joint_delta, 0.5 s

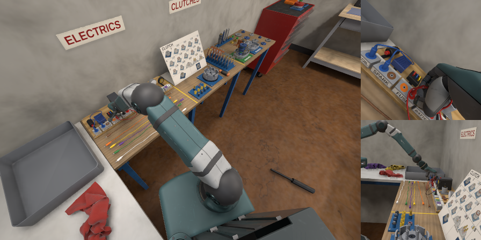R joints -30 56 79 -2 0, 674 376 910, 13 8 -99, 85 50 15, 0, tips 18 37 105, 18 58 109, 7 45 63. Torso joints 686. Base. Camera 8 150 1629, 56 -18 -81, -30 -95 0

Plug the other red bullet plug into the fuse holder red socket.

R500523490495499500t504526480i507470476 B500500500
